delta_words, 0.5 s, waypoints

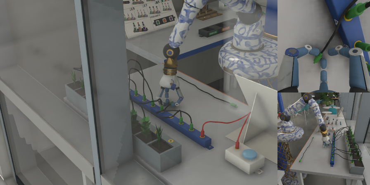R 85 1007 1757, -8 98 -19, -92 0 40, 26, tips 0 -22 131, 18 10 131, -18 10 131. Base. Camera 1013, -2 47 88, 100 5 0

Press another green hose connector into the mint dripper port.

R right 2 down 12 near 1 tipaway 0 close 7t500503501i496498501m503498502 B500500500
